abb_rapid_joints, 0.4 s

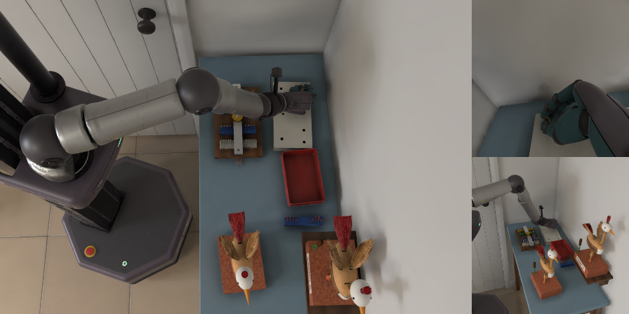R joints -34 81 10 70 -8 -27 53, 561 504 850, -3 73 -68, 100 4 0, 2, tips 15 37 124, 24 53 125, 6 56 125, -10 40 65, -21 39 59. Torso joints 814. Base. Camera 569 -197 2178, -10 29 -95, 95 32 0
MoveAbsJ [-34.2,81.2,10.1,70.2,-7.6,-27.4,53.2], vmax, fine, tool0;
g_MoveTo 2.3;
Set_thumb [15.3,37.2,124.3];
Set_index [23.5,53.1,125.2];
Set_middle [6.4,55.9,124.9];
Set_ring [-9.8,40.2,65.4];
Set_little [-20.9,39.2,59.0];
Set_torso [814.5];
Set_base [0.0,0.0,0.0];

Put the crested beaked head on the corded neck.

MoveAbsJ [-35.2,81.4,9.8,69.2,-6.4,-26.8,52.9], vmax, fine, tool0;
g_MoveTo 0.0;
Set_thumb [16.3,48.2,120.3];
Set_index [22.5,48.1,123.2];
Set_middle [5.4,49.9,122.9];
Set_ring [-9.7,40.3,60.8];
Set_little [-20.3,39.2,54.8];
